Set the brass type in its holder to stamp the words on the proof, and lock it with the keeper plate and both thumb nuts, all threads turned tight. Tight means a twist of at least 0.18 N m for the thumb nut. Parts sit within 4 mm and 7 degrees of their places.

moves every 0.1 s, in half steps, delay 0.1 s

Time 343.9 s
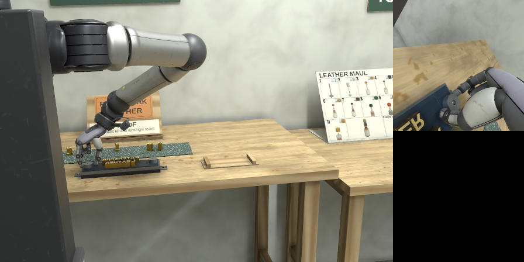C516 R421599521495600497413494452016t514520604i513560606m506538553r491536547e498519501

R494496501499354502500t499499500m500499504r500499504
R496496499499354502500i500500499m500498506r500499504
R497496500500356500500t499500500m500499506r500499504
R498498499498356499500t499500500m499500505r500499504
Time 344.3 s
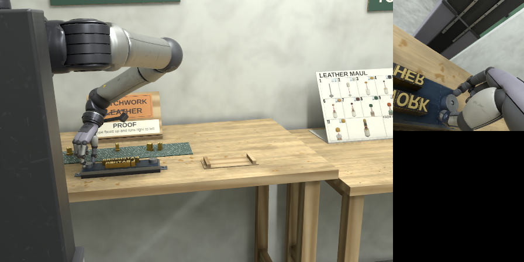C516 R421599522497600494474493404017t514519604i513561605m506536558r491535551e482522514

R498498499500356497500r500499504
R498498499500356497500m500500502r500499503
R497498500501356498500i500499500e421486524
R497498500500356500500
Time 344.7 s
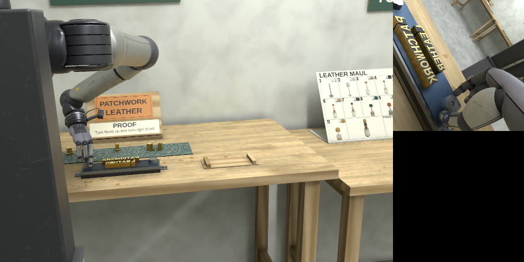C516 R421599522503600494552493415017t513519604i513561605m505537562r491534555e466520521

R497498497500356500500
R497496497500356500500
R497498497500356500500
R497498497501356498500
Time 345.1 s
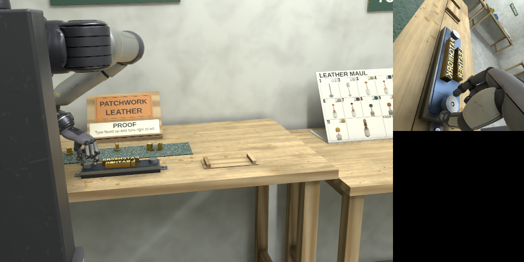C516 R421599522506600498597494478017t513519604i513560605m505536562r491534555e456517524

R498498496501356498500e485462503
R498498496501356498500
R500498497500356500500
R500498497500356500500
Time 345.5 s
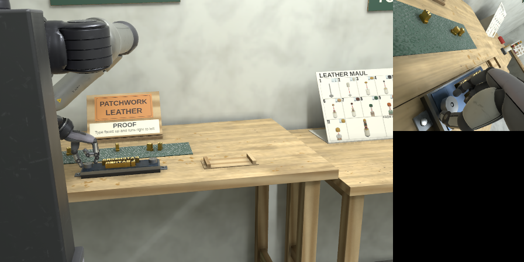C516 R421599522506600504583493555017t513519604i513560605m505537562r491534555e452510524

R498498496500356500500
R498498496498368499500
R498500496498388499500
R498500496500420500500
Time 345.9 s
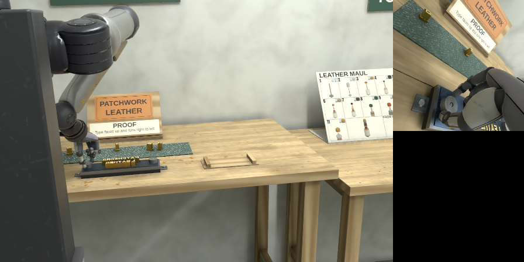C516 R421599522501600506521493598017t513518604i513560605m505537562r491534555e454500523

R500500497500454500500
hold
R498500499
hold
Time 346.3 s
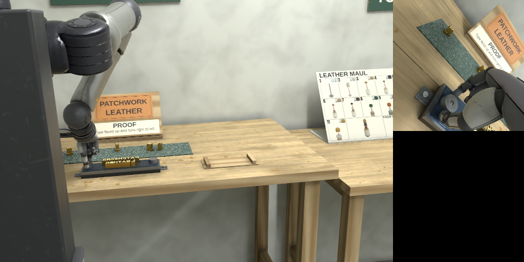C516 R421599521500600506494494600017t513518604i513560605m505537562r491534555e455496522

hold
Rt500504500i500497500
Rt500505500i500496500
R497500500502506501500
R497498500502514501500t500499500i500496500
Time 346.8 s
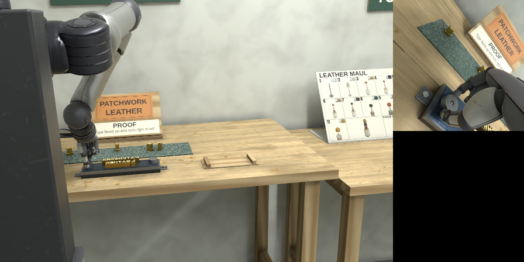C516 R421599521500600506494494600013t513521605i513557605m506537562r491534555e456496522

R497498500500532500500t500502500i500499500
R497500500500554500500t501509498i501494498m500500499r500500499e492530506
R497500500500586500500t501516496i501489497m500500497r500500497
R497500500501612498500t502517495i501487496
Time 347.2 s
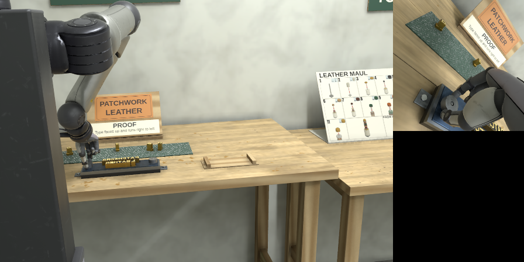C516 R421599522501600507513493599012t512521605i514555605m506537561r491534555e455498523

R497498500501628498500t503517495m500500497
R497498500498636499500m500500497r500500498
R500498500500638500500r500500498e499562502
R500498500500640500500t504517495m500500497r500500498
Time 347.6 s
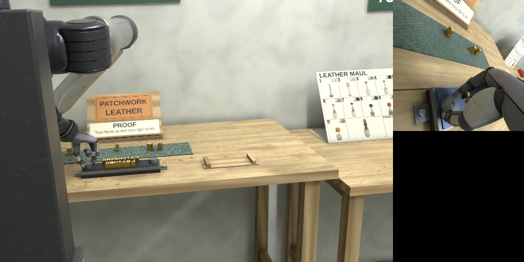C516 R420599522505600505573493568011t511522604i513555605m506537557r491534552e452507524

R500498500500640500500
R500498500500640500500i502487496m500500498r500501498
R500498500500640500500
R500500500498640499500m500501498r500501498
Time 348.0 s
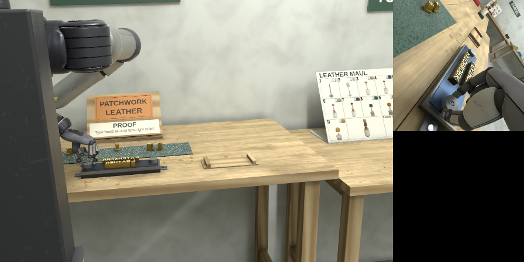C516 R421599522506600500600494497011t512523604i513555605m506537555r491534549e454515524

R500498500498638499500
R500498500500638500500e555530486
R500498500500638500500r500501499
R500498500500638500500
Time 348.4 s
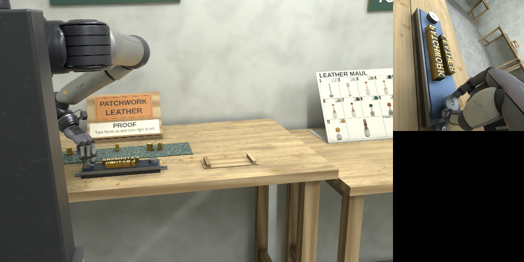C516 R421599521504600495570493428011t512523604i513555605m506538553r491535548e460520523

R500498500500638500500
R500498500500638500500
R501498498500638500500
R501498498500638500500
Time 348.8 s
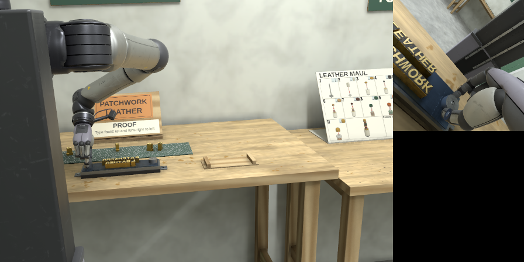C516 R421599521500600493500493400011t513523604i512555605m506538553r491536547e473523518

R501498498500638500500
R500498497500640500500e603496424
R500500497500640500500t502515496
R500500497500636500500
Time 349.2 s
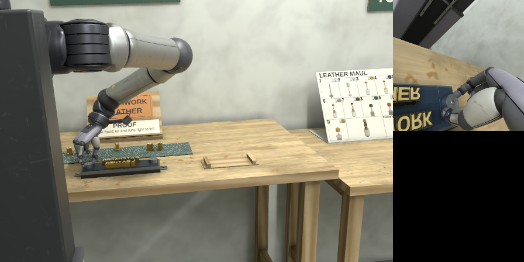C516 R421599522496600496430494429011t513524604i512556605m506538553r491536547e489522509

R500498497500618500500
R497498497500596503500
R497498497500562503500
hold
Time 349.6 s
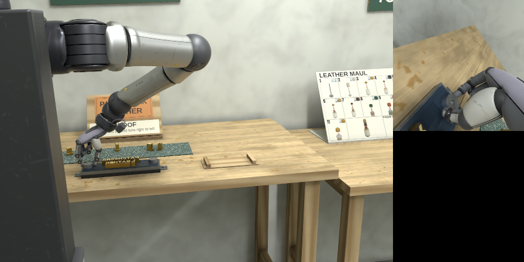C516 R421599521494600499401494485010t513524604i512557605m506538553r491536547e501520498

hold
hold
hold
hold
hold
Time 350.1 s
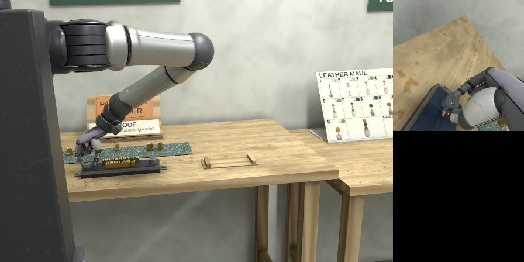C516 R421599521493600499400493493010t513524604i512556605m506538553r491536547e502519496

hold
hold
R497498497
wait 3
R497498497500488500500t501507498i501492498
R497498500500472500500t500501500i500501500
R497498500500436500500t500499500i500502500
R497496500500400500500t500498500i500503500
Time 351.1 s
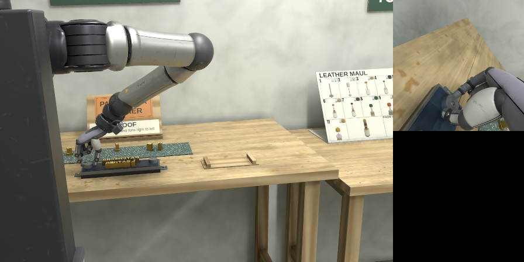C516 R421599521493600499401493485012t513522605i512557605m506538553r491536547e501519498

R497496500500374500500t500497500i500502500e433522566
R496496502499362502500
R496496502499360502500
R497496500499358502500t500499500m500499504r500499504
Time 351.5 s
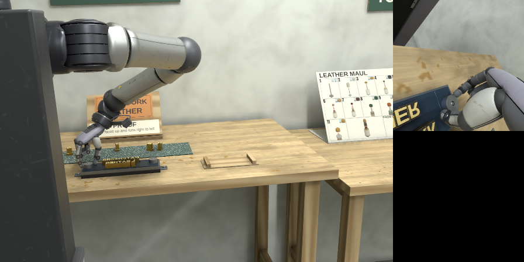C516 R421599521495600496425494434016t513520605i512560605m506538553r491536547e493522506

R497496500500358500500t500499500m500499506r500498505
R498496499500358500500m500499506r500498506
R498498499500358500500m500500505r500499504
R498498499500358497500m500500502r500500503
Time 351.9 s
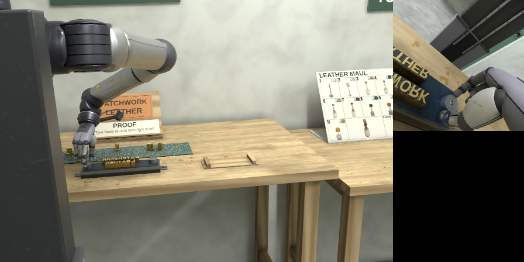C516 R421599521499600493494493400016t513519605i512560605m506536558r491534552e476522517

R497498500501360498500m500500502e419490527
R496498499501360498500
R497498497500360500500
R497498497500358500500
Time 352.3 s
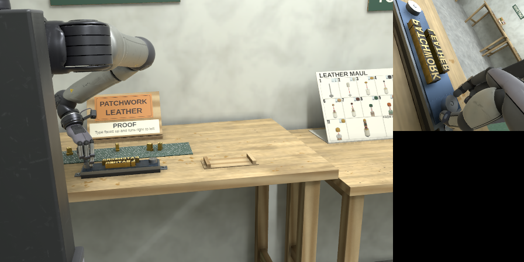C516 R421599522504600495567494426016t513519605i512560605m506536561r491534555e462521522

R497498497500358497500m499500501
R498498499501360498500
R498498499501360498500e481462505
R498498496500360500500
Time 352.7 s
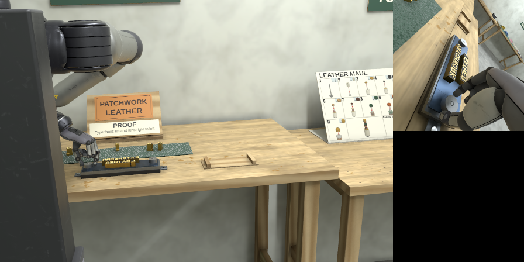C516 R421599522507600500600493495016t513519605i512560605m505536562r491534555e454516524

R498498496498360499500
R498498496498362499500
R498500496500380500500
R498502496500404500500
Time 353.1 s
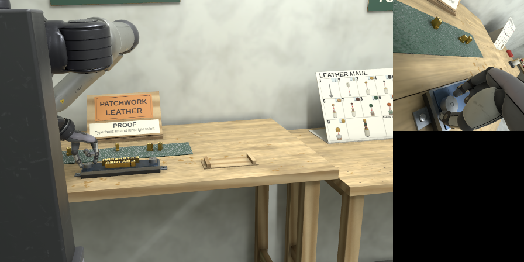C516 R420599522505600504574493567016t513519605i512560605m505536562r491534555e453508524

R498502496500438500500
hold
hold
hold
